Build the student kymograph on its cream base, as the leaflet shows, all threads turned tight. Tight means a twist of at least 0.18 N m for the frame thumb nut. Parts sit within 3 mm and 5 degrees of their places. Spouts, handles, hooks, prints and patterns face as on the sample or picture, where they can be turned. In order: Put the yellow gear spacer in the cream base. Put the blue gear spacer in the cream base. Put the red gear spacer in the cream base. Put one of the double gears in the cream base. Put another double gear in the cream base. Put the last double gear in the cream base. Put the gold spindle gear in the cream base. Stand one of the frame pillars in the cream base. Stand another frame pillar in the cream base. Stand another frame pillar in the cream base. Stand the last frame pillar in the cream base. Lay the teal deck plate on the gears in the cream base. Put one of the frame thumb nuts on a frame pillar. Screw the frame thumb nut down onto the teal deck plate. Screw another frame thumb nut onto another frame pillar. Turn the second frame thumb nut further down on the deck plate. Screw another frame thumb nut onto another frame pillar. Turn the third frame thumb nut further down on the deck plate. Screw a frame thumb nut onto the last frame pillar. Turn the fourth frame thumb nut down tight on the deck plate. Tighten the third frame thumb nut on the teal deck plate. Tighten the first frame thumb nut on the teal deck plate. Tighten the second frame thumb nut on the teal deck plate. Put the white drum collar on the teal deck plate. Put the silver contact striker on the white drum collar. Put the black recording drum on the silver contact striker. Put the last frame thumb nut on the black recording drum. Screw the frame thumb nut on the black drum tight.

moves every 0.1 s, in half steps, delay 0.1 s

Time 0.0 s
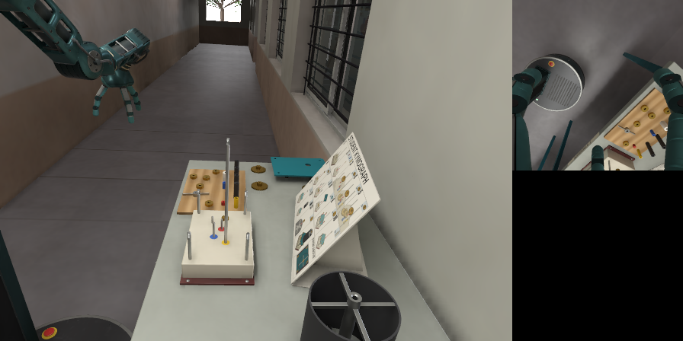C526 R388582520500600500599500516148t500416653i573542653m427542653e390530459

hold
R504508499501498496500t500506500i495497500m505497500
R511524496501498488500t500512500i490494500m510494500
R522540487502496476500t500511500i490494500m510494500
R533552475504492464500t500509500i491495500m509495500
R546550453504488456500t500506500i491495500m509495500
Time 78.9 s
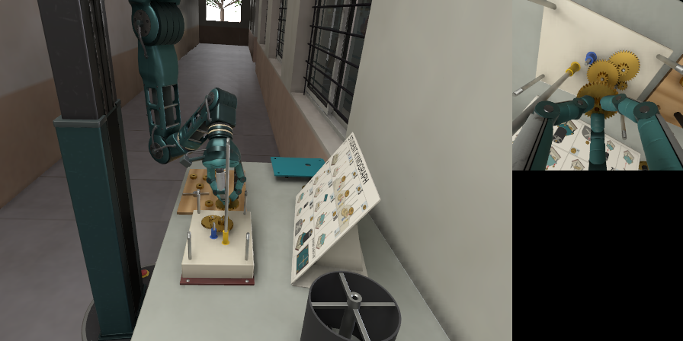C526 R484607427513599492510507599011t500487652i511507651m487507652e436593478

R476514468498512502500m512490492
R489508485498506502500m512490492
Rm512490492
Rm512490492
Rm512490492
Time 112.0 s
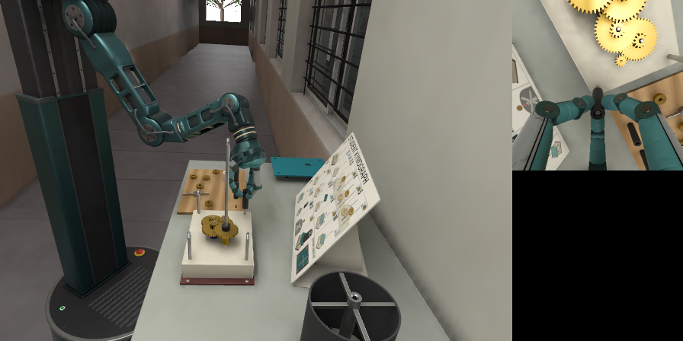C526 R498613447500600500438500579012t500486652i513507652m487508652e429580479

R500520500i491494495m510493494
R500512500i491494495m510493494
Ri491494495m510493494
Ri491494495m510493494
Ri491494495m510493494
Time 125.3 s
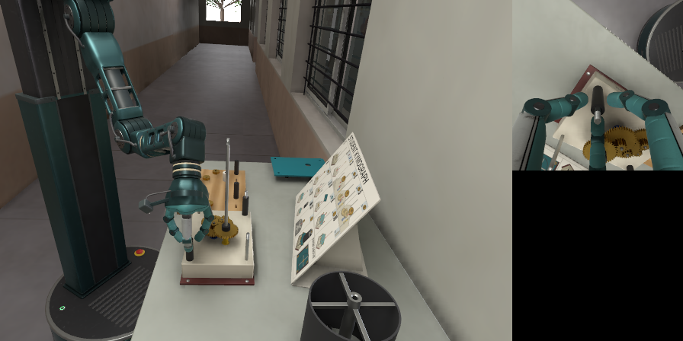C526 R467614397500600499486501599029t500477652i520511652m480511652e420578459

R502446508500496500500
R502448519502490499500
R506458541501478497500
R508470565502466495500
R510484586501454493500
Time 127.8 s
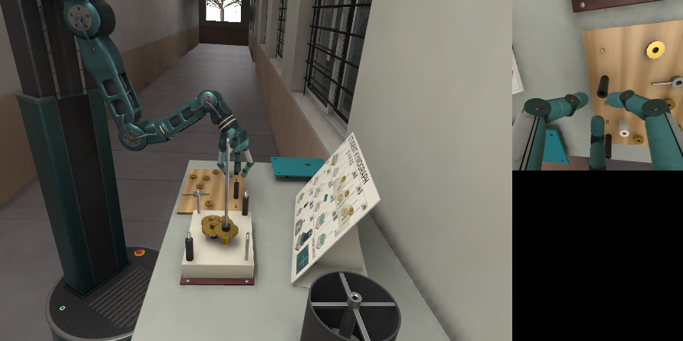C526 R490615486514599507416508553029t500477652i520511652m480511652e409590492

R496524502
R496536502
R496542502
R496540502
R500530500
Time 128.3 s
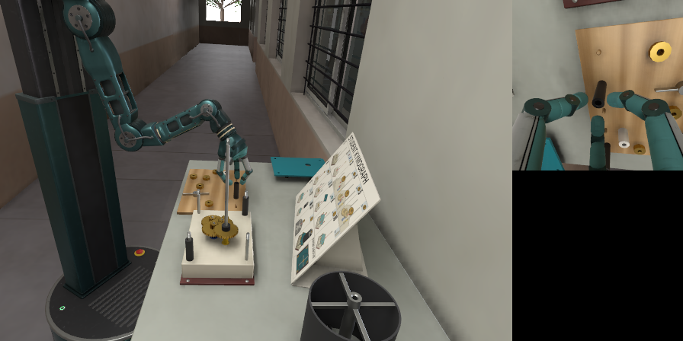C526 R490624486513599508416507553029t500477652i520511652m480511652e406591492

R500520500
R500514500
hold
hold
hold
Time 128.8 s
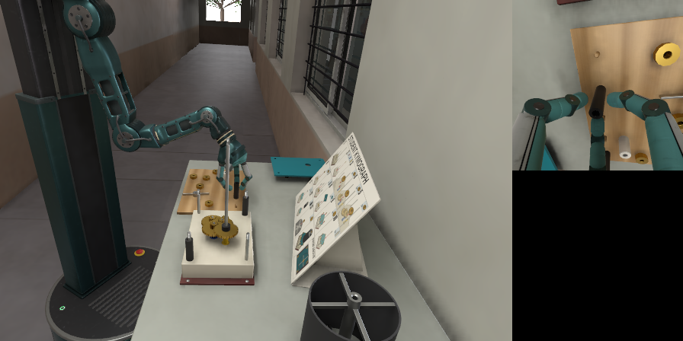C526 R490628486514599508416508553029t500477652i520511652m480511652e404591492

R500500500t500504500i497498500m504498500
hold
Rt500504500m504498500
Rt500504500i497498500m504498500
Rt500504500i497498500m504498500
Rt500504500i497498500m504498500
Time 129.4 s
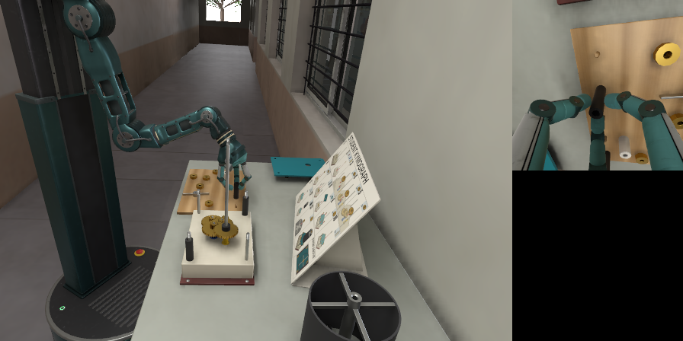C526 R490628486514599508416508553018t500483652i515509652m486508652e404591492

Rt500504500i496498500m504497500
Rt500499500m501500500
Rt500502499i497498499m504498498
Rt500506497i493496496m508495495
Rt500508496i492495495m510494494
Rt500506497i494496496m507496496
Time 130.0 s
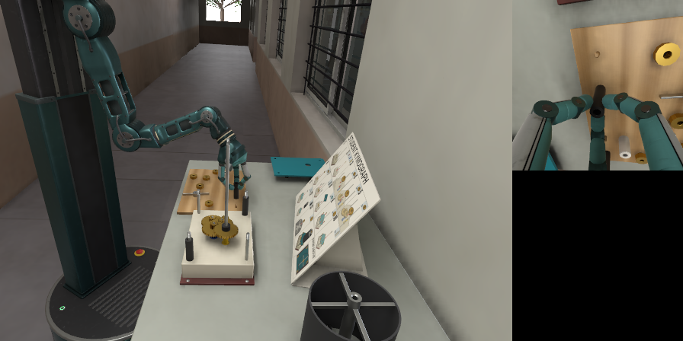C526 R490628486514599508416508553013t500485652i513508652m488507652e404591492

R500494500
R500486500
R499472498
R498458496
R492448488500504500500
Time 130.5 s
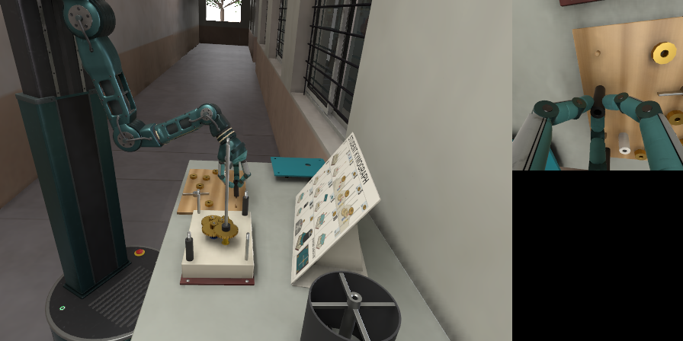C526 R489623486514599507416508553013t500486652i514508652m488507652e405591492

R483444473500508500500
R471444452500512500500
R460446435500516500500i493495496
R454450426499518503500t500506498i492495496m508495496
R453450423499518503500t500507497i491494495m509495495
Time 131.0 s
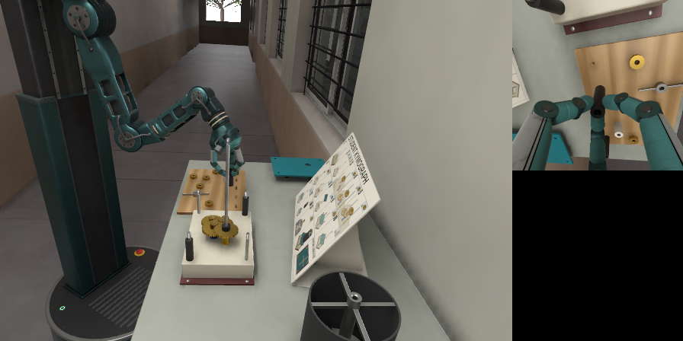C526 R484610476515599506421508560013t500486652i514508652m488507652e406591490

R452448421498518501500i490494495m510494495
R452450421498520501500
R453452425500520500500
R456454430500518500500
R464462442499514503500
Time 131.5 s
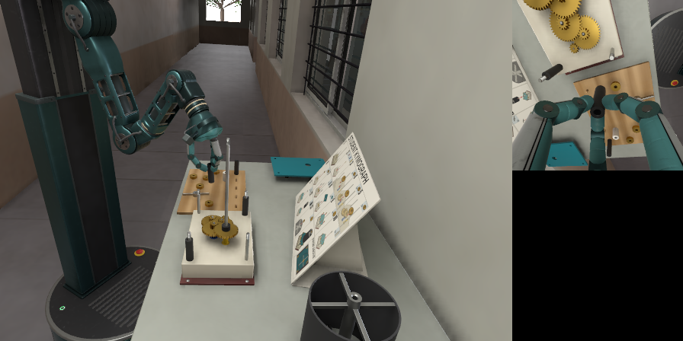C526 R469595454516599503434508575012t500486652i513508652m488507652e409589481

R476472458499510503500
R487484477498506501500
R496494491
hold
hold
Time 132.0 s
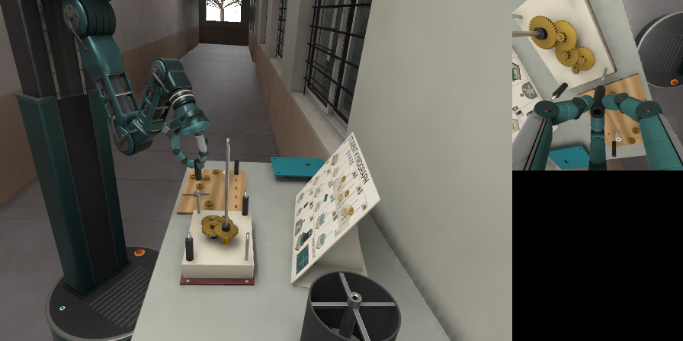C526 R465590446516599501439508579012t500486652i513508652m488507652e411588478

R500508500
R498514501
R498520501
R498524501502500499500
R498526501
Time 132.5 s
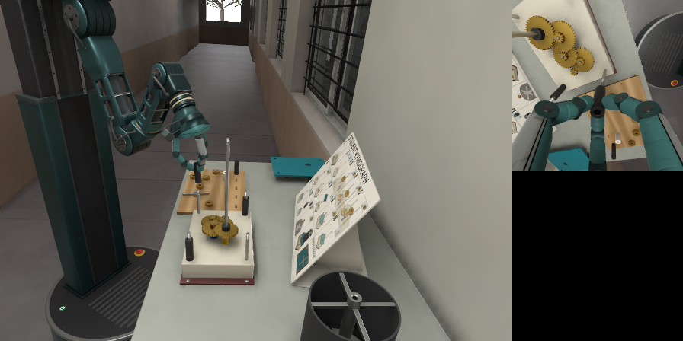C526 R464593446515599501439508579012t500486652i513508652m488507652e409589479

R500524500
R500522500
R500520500
R503520501
R504524500
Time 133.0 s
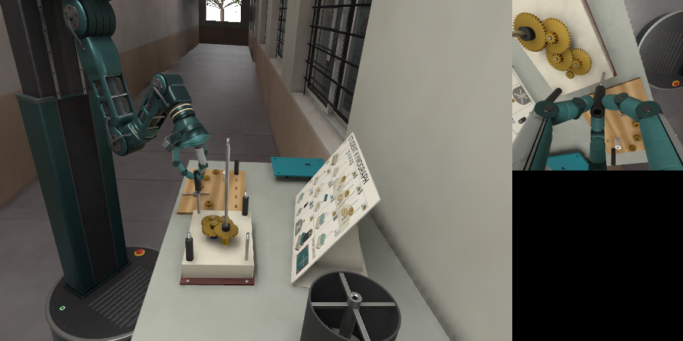C526 R464599446516599502439508579012t500486652i513508652m488507652e404591482

R503536501
R501546502
R500550500
R500550500i490493494m509495495
R500544500500500500500i490493494
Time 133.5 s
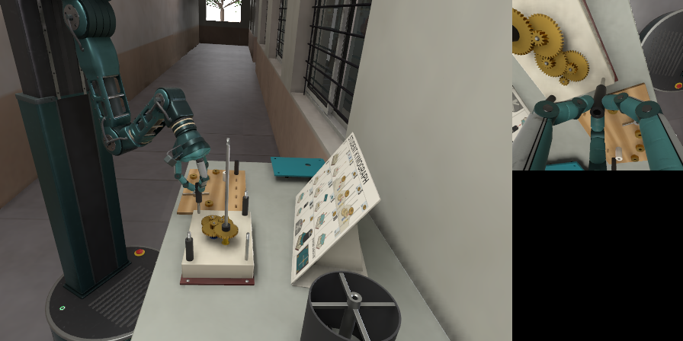C526 R465611446515599502439508579012t500486652i513508652m488507652e397592486

R500534500i491493494
R500524500t500508496i491493495
R500516500t500505498i494495497m506497497
Ri494495497
R500502500i494495497
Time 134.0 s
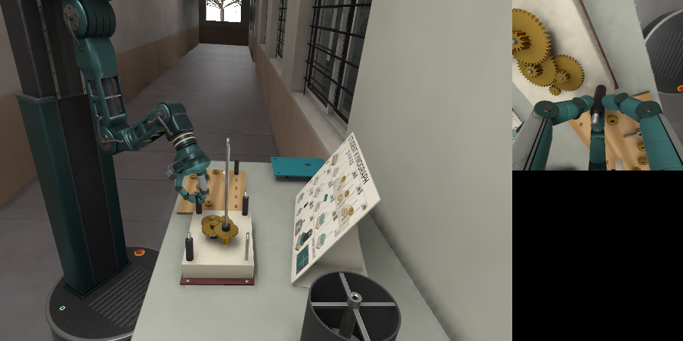C526 R465618446515599502439508579012t500486652i513508652m488507652e394593487

Ri494495497
Ri494495497
Rt500504498i495496497m505497497
Rt500501499i498499499m502499499
Rt500499500i501500500m499500500
Rt500499500i501501500m499501500
Rt500498500i502501500m498501500
Rt500497500i502501500m498501500
Rt500494500i505503500m494503500
Rt500494500
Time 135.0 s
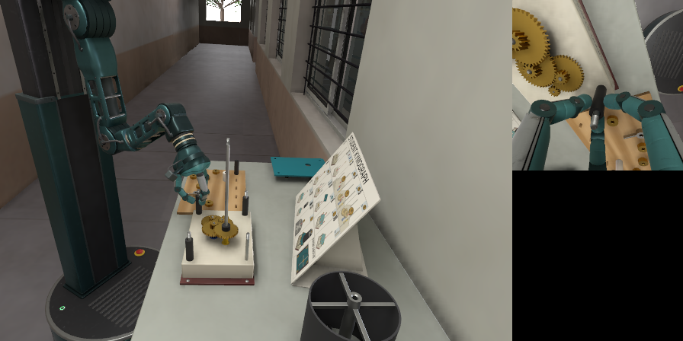C526 R465618446515599502439508579021t500481652i517510652m484509652e394593487

hold
Ri502501501
R500498500m499501500
R500490500
R500478500
R500462500
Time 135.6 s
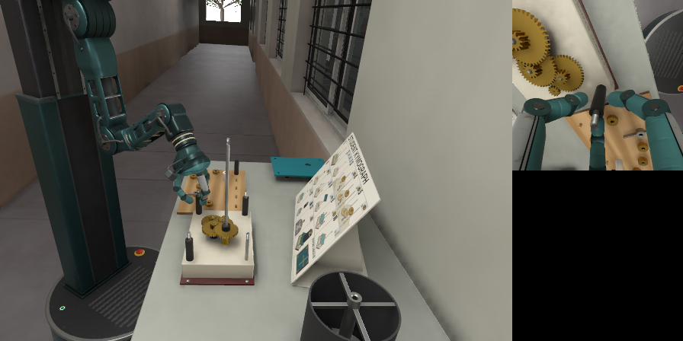C526 R465617446515599502439508579030t500477652i520512653m480511652e394593487

R502450504
R502444514
R504448531500498500500
R510464559500496500500
R515484584501494502500
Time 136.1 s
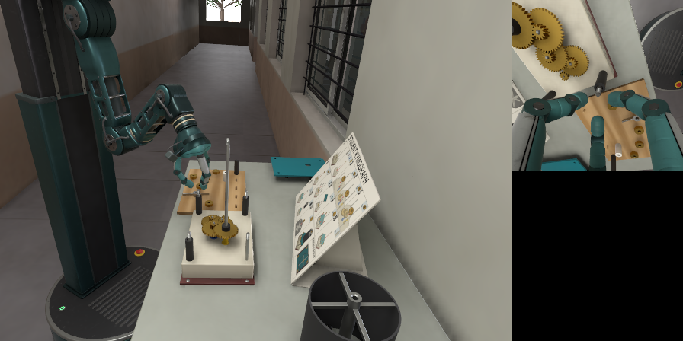C526 R465605449516599502439508579030t500477652i520512653m480512652e400592485

R520502599501492502500
R523514604500490500500
R523520606502490499500
R523520606502492499500
R525520605501492502500
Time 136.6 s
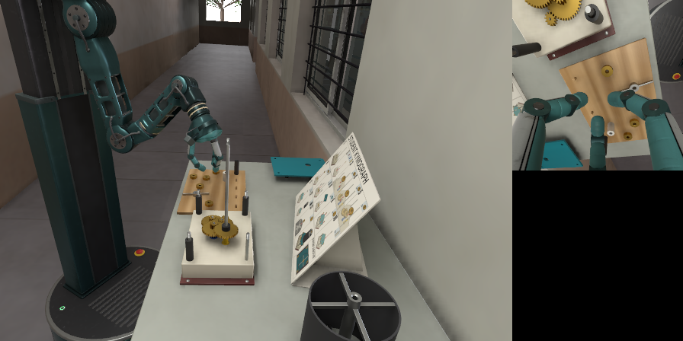C526 R471606478515599503432508573030t500477652i520512653m480512652e400592492

R528520606501494502500
R530520605502496499500
R530520605
R532520605502498499500
R532518605
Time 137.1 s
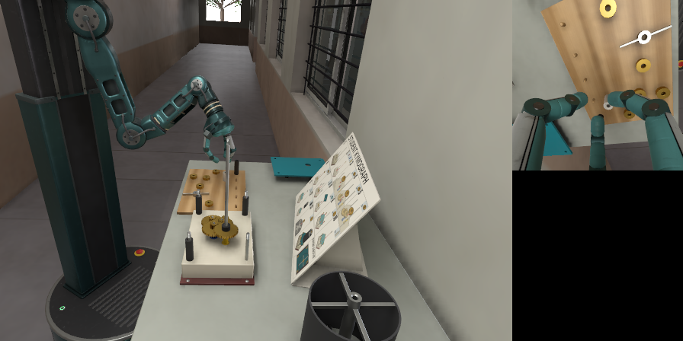C526 R479611507515599504430508571030t500477652i520512653m480512652e406590500

R533516599502496499500
R534514590502494499500
R527510567
R518506542500496500500
R509502520
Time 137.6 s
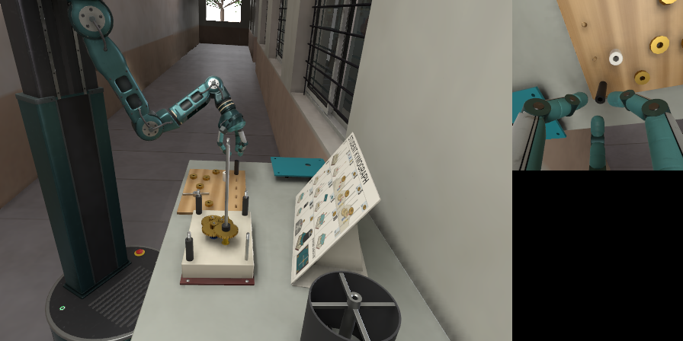C526 R487615530515599504427508568030t500477652i520512653m480512652e414587509

R503500505
hold
hold
hold
R500500500508506498500
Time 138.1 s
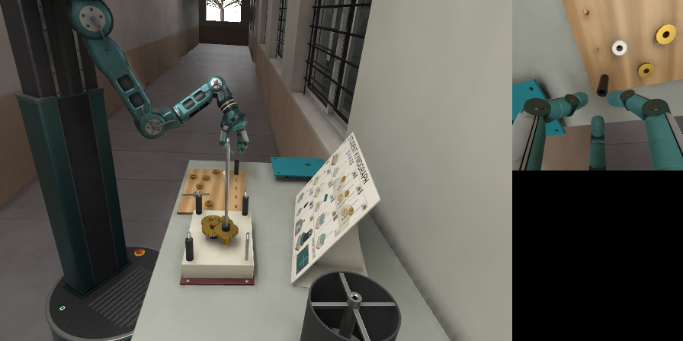C526 R488615531515599504427508567030t500477652i520512653m480512652e414586510

R499500498515512495500
R500498496525520493500
R500498496535528490500
R498500496541534489500
R498500496544538490500
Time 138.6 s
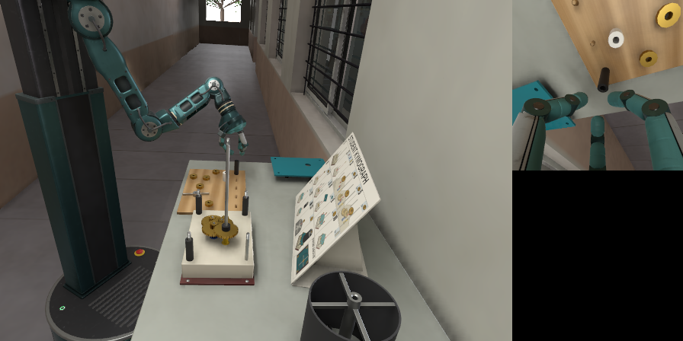C526 R488615531523595523440496580030t500477652i520512653m480512652e410589505

R499498498544540490500
R499498498542540491500
R499500498543540493500
R499500498542540496500
R499500498542542496500
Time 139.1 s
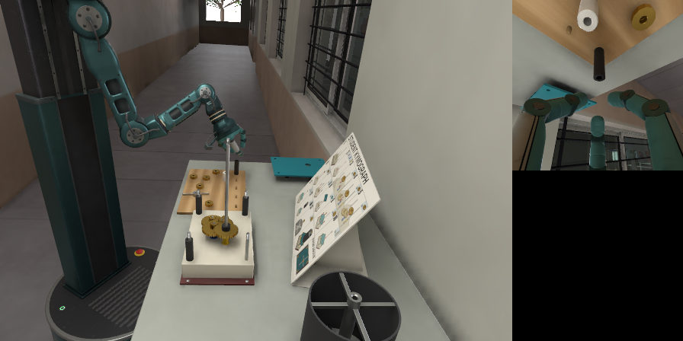C526 R488614531544577546471464589030t500477652i520512653m480512652e402592499

R499500498542542496500
R499500498540542496500
R497500499539544499500
R498500501540544501500
R498500501539544504500
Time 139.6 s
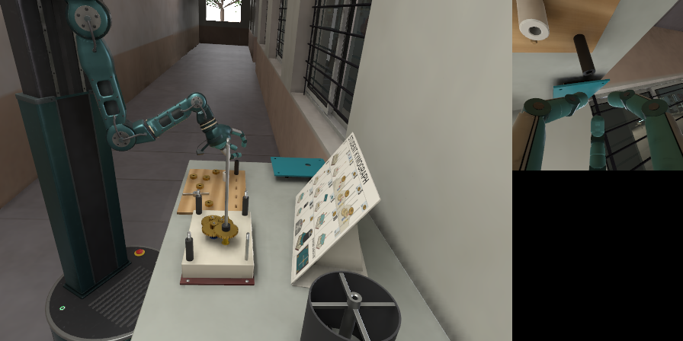C526 R489614531565557550503433574030t500477652i520512653m480512652e393593495

R496502502539544504500
R497500504539546504500
R498500501538546506500
R499500503537544507500
R499500503537544509500
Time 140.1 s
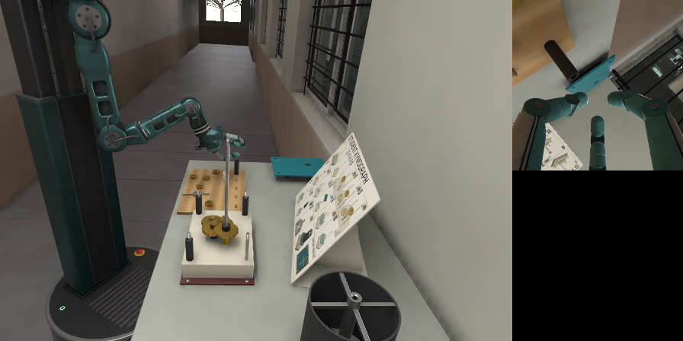C526 R488613531582544537531413538030t500477652i520512653m480512652e388593494

R498500501536546512500
R498498501536546512500
R499498503535546512500
R499498503535546514500
R501498502536546516500
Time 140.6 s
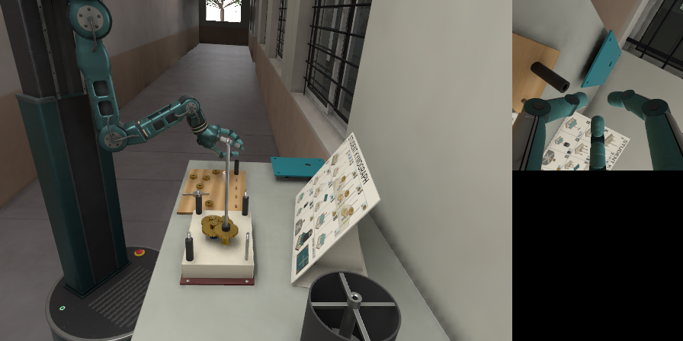C526 R488613531588544517545411496030t500477652i520512653m480512652e389593494

R502496504534546517500
R501498502534546520500
R501498502532544520500
R503498501532544520500
R503500501533546522500
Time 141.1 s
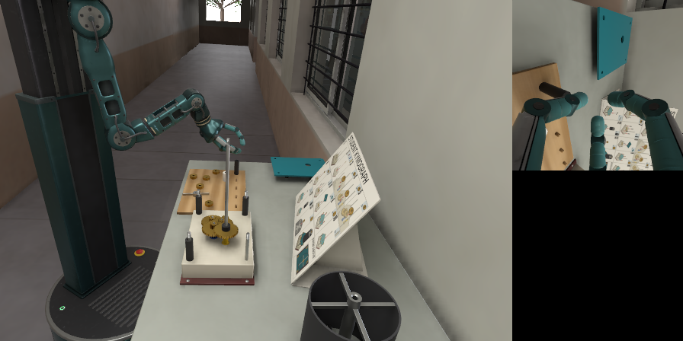C526 R488613532582557495547428449030t500477652i520512653m480512652e395593497

R502500499532546525500
R502500499530544526500
R502498499530542526500
R502498499531542528500
R502500499530542530500
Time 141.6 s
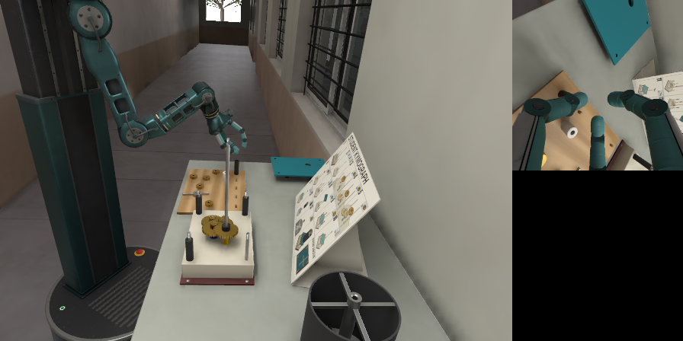C526 R488613531562576484531457415030t500477652i520512653m480512652e404591501

R504500498528542531500
R504500498528542531500
R504500498529542533500
R504500498527540534500
R504502498526538536500
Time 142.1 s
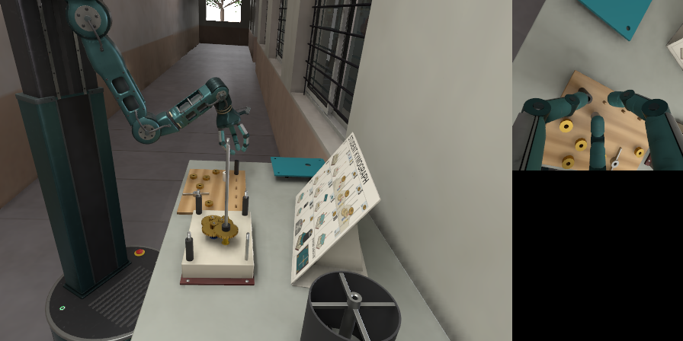C526 R488614531531594489502487401030t500477652i520512653m480512652e415588502

R501504497526538536500
R501504497525536535500
R503504496522532534500
R502502499516524525500
R502502499510516517500
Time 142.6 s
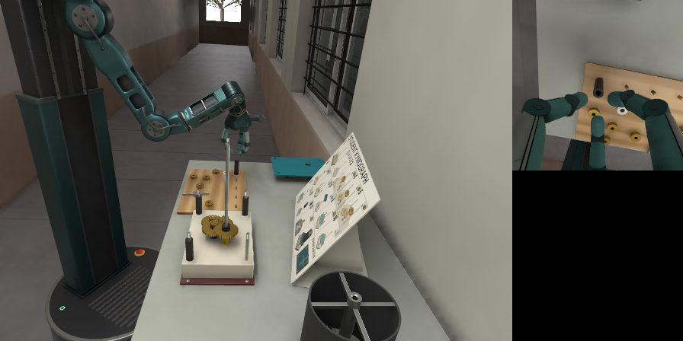C526 R488615531497600507469505405030t500477652i520512653m480512652e424584500

R500502500506508508500
hold
hold
R500510500
R500524500
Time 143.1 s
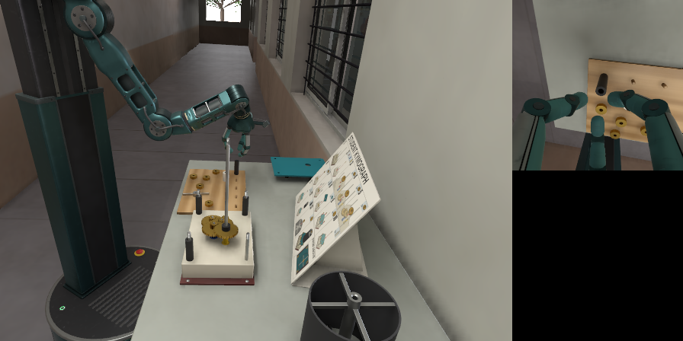C526 R488615531490599512462508408030t500477652i520512653m480512652e425583499

R500536500499500498500
R500542500
R499540498
R499532498
R500520500
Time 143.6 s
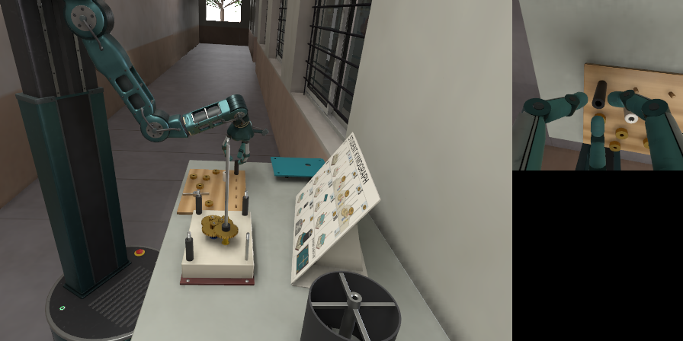C526 R488624531491599512462508408030t500477652i520512653m480512652e423584498

R500512500
R500506500
hold
R500500500
hold
Rt500502500i497498500m502499500
Rt500504500i495497500m504498500
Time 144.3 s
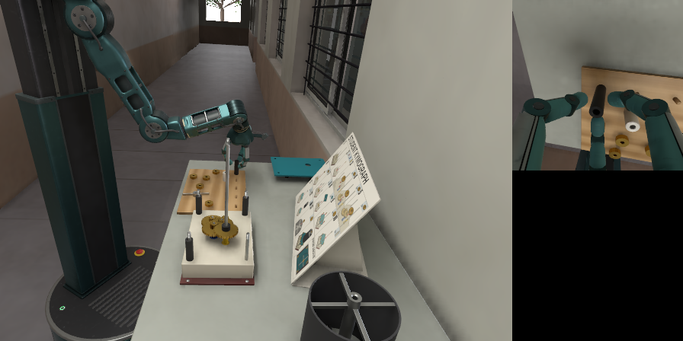C526 R488628531491599512462508408030t500477652i520512653m480512652e422585498

Rt500504500
Rt500504500i495497500m504498500
Rt500504500i495497500m504498500
Rt500504500i495497500m504498500
Rt500504500i495497499m504498500
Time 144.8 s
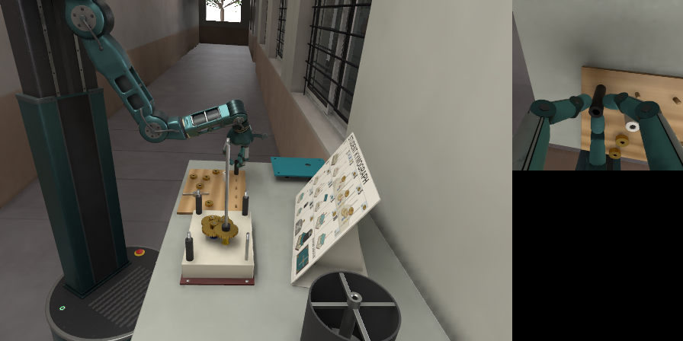C526 R488628531491599512462508408016t500483652i513508653m486508653e422585498

Rt500501500i498499499m501500500
Rt500503498i495497497m505497497
Rt500506497i491495495m509495495
Rt500509495i488493493m511494493
R500490500t500508496m510494495
R500478500
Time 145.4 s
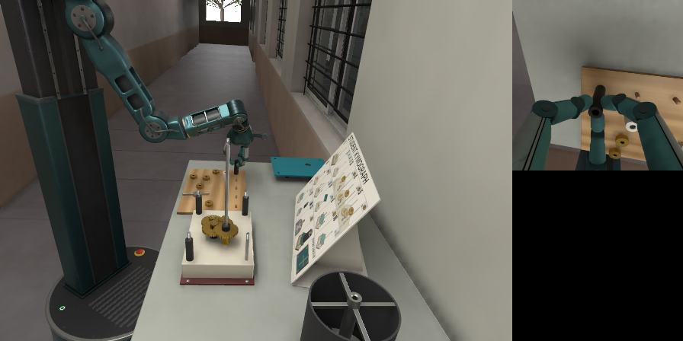C526 R488628531491599512462508408013t500484652i512507652m487507652e422585498

R501464497i490494494
R504452489500502500500
R512450470500506500500
R520454449500508500500
R529462425501512502500
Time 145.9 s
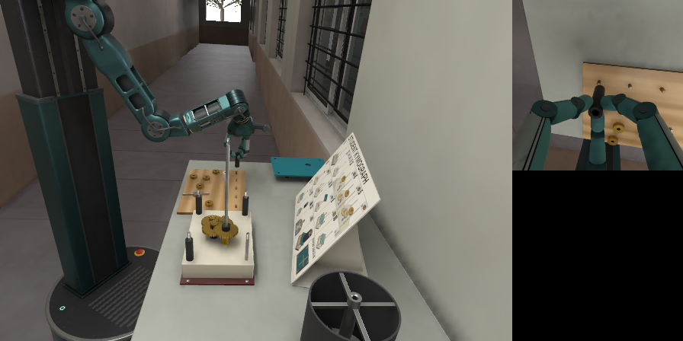C526 R489618528492599512460508409012t500484652i511507652m487507652e425584497

R537468410500516500500
R538472402500516500500
R537472401500516500500
R537472401500518500500
R537472401498518501500
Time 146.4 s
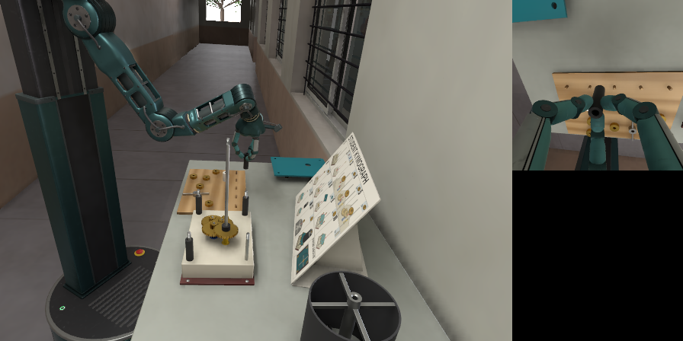C526 R498609505493599514448508415012t500484652i511507652m487507652e432579488

R535474400498520501500
R530476400500522500500
R525476398500524500500
R522476397499528498500t500508496i491493495m509494495
R517478395497530499500
